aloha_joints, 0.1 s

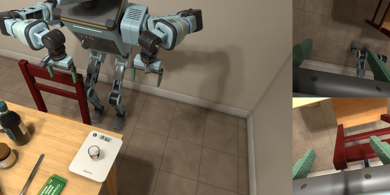R joints 135 8 -86 85 -78 96 -102, 498 21 951, 0 0 -100, 0 -100 0, 110. L joints 13 115 33 109 116 -92 31, 435 412 1000, 0 0 -100, 0 -100 0, 110. Torso joints 313. Camera 1172 570 1703, -67 -13 -73, -27 96 7
[0.226, 2.012, 0.578, 1.900, 2.020, -1.605, 0.541, 1.00, 2.363, 0.144, -1.505, 1.484, -1.368, 1.683, -1.783, 1.00, 0.313]

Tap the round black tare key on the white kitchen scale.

[0.226, 2.012, 0.578, 1.900, 2.020, -1.605, 0.541, 0.64, 2.363, 0.144, -1.505, 1.484, -1.368, 1.683, -1.783, 1.00, 0.313]
